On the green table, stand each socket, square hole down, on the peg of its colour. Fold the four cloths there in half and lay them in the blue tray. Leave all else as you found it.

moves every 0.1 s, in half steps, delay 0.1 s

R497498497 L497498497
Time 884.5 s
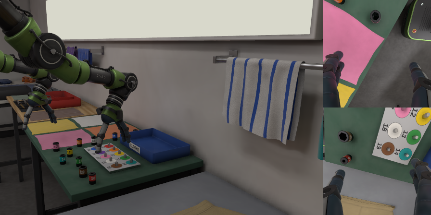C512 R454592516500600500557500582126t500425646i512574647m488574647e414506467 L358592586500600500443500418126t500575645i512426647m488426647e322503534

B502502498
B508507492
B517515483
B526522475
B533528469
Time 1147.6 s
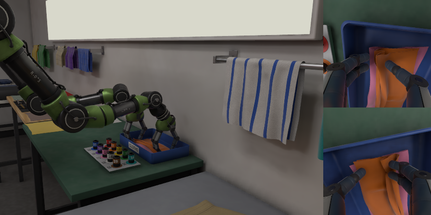C512 R503613562500600499411499455044t500469646i512531646m488529646e420561500 L467612596500600500584500555030t500524646i512477647m488477647e368563569

R496502499m500503501
hold
R498502500
R498504500
Rm500501500
hold
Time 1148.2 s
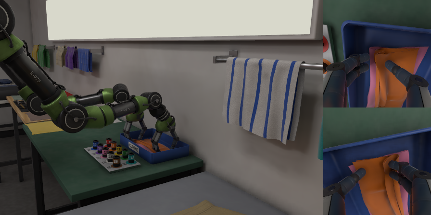C512 R503614562500600499411499455045t500469646i512530646m488531647e420561500 L467612596500600500584500555030t500524646i512477647m488477647e368563569

hold
Rt500493500i500507500m500507500
R495502497t500485500i500518500m500518500
R493504496t500482500i500526499m500525499
R490504494i500524499m500524499
R491502496i500517498m500517498
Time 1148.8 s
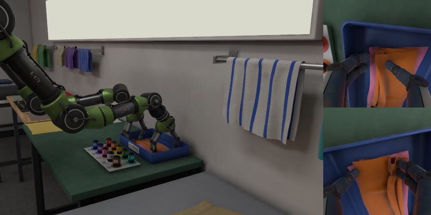C512 R503615562500600499411499455072t500456646i512545647m488545647e419562500 L467612596500600500584500555030t500524646i512477647m488477647e368563569

R491500496m500508499
R491500496t500502500i500499501m500498501
R490500494t500510500i500488502m500488502
R490502494t500518499i500481502m500482502
R490504494t500518498i500481501m500482501
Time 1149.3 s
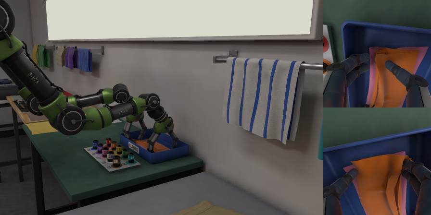C512 R501615561500600499411500455086t500453646i512557646m488556647e418563499 L467612596500600500584500555030t500524646i512477647m488477647e368563569

R493506496i500484500m500486499
R493506496t500506499i500486499m500490499
R495504495
R495504495t500500501
R495504495
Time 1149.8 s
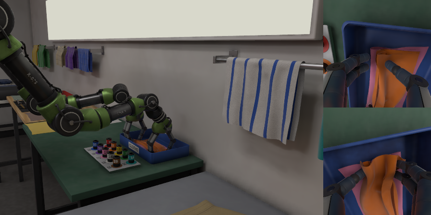C512 R499615560499600499411499455052t500471644i512543646m488538647e417564498 L467612595500600500584500555030t500524646i512477647m488477647e368563569

hold
hold
Rt500498501i500496501m500501500
Ri500496501
Rt500499500
hold
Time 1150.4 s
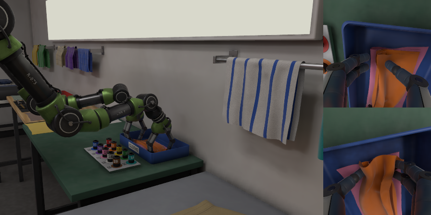C512 R499615560499600499411499455053t500468645i512540646m488537646e416564498 L467612596500600500584500555030t500524646i512477647m488477647e368563569

hold
R500502498
R500498498t500498500i500495500m500499500
R500492498503500497500t500497500m500498500
R500484498t500496500i500495500
R498476499i500496500
R496472499
R494470501
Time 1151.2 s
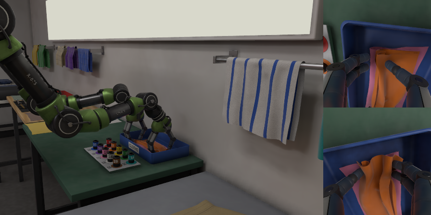C512 R499613559500600500411500455053t500465645i512535646m488535646e416565497 L467612596500600500584500555030t500524646i512477647m488477647e368563569

R495470503
R495472503
R495476503
R497482503
R496488501
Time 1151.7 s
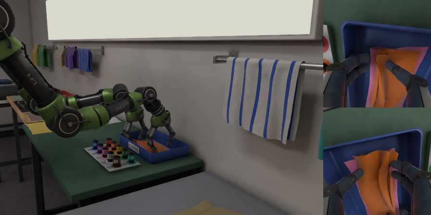C512 R498607560500600500411501455053t500464645i512534646m488535646e416565498 L467612596500600500584500555030t500524646i512477647m488477647e368563569

R498494500
R498496500
hold
hold
R498498499t500504500i500496500m500496500
R495500497t500512500i500488500m500488500
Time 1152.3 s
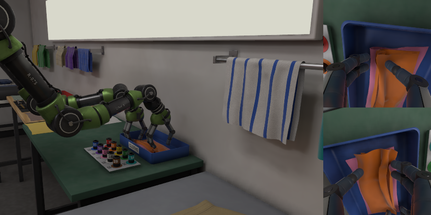C512 R498606560500600500411500455053t500464645i512534646m488535646e416564498 L467612596500600500584500555030t500524646i512477647m488477647e368563569

R490504494i500488500m500488500
R488508493t500503500i500497500m500497500
R488510493t500511497i500491498m500491498
R488512493t500503500i500498500m500497500
R488514495t500510497i500492498m500492498
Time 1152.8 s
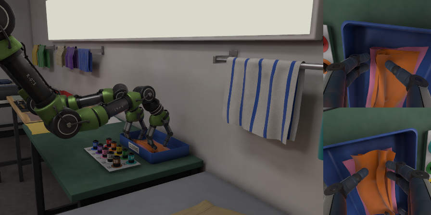C512 R497607560500600500411500455034t500474645i512525646m488525647e414565497 L467612596500600500584500555030t500524646i512477647m488477647e368563569

R490518494t500500501i500499500m500499500
R493518496t500497502i500502501m500502501
R495516497t500495502
R496510499m500502501
R498506499
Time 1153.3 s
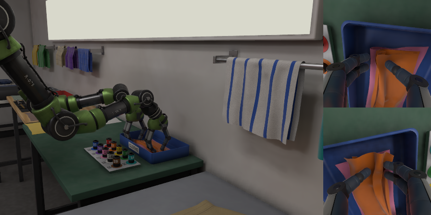C512 R495611558500600500411500455026t500478645i512521646m488521646e413567496 L467612596500600500584500555030t500524646i512477647m488477647e368563569

hold
hold
hold
Rt500505500i500495500m500495500
hold
Rt500505500i500495500m500495500
